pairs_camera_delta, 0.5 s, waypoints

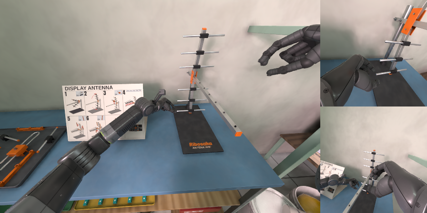R 283 -107 296, -58 40 71, -6 -89 44, 24, tips 15 28 124, 24 66 125, 6 66 125, -10 40 66, -22 39 59. L 82 14 684, 78 46 43, 7 62 -78, 13, tips 15 -27 124, 16 -66 125, 7 -44 74, -10 -40 66, -22 -39 59. Base. Head 9 29. Camera 514, -2 -81 -58

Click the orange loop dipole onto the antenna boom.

R: position x=+0 y=+0 z=+0 grip=+1 thumb thumb_x=+0 thumb_y=+0 thumb_z=+0 middle middle_x=+0 middle_y=+0 middle_z=+0 ring ring_x=+0 ring_y=+0 ring_z=-1 little little_x=+0 little_y=+0 little_z=+0 | L: position x=-77 y=+21 z=-123 rotation rx=+4.3 ry=-4.5 rz=+2.4 grip=-1 thumb thumb_x=+1 thumb_y=+0 thumb_z=+0 index index_x=+0 index_y=+0 index_z=+0 middle middle_x=+0 middle_y=+0 middle_z=+0 little little_x=+0 little_y=+0 little_z=+0 | base forward=+0 left=+0 turn_left=+0.0 | head pan=-0.1 tilt=+0.0
